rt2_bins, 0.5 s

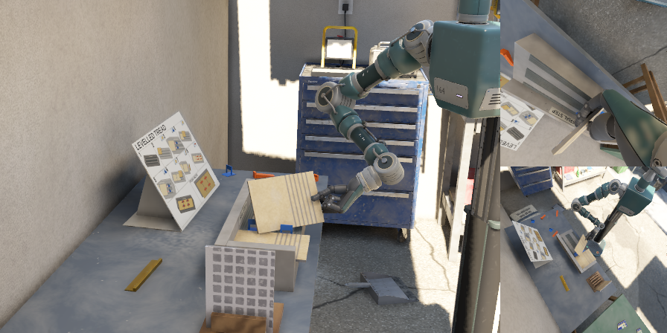R 366 -201 155, 91 -41 9, 11 4 -99, 0, tips -2 53 117, 23 43 121, 9 62 128, -10 43 56, -22 42 51. Base. Camera 1114 1320 809, -32 -89 -32, -94 34 1

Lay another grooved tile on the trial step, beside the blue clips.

0 132 133 99 152 119 115 254 128 128 128 128 128 128 128 128 128 128 128 128 128 128 128 128 128 128
